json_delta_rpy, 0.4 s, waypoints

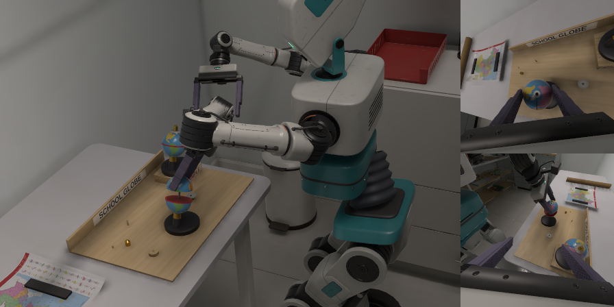R 463 -50 975, -20 73 -65, 98 21 -7, 128. L 458 253 900, 42 40 -81, 12 -91 -39, 77. Base. Camera -430 1705 2018, 38 -77 -52, -92 -39 -8

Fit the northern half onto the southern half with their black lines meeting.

{"left": {"position": {"x": 0.7, "y": 3.9, "z": -9.0}, "grip": 0.53}}
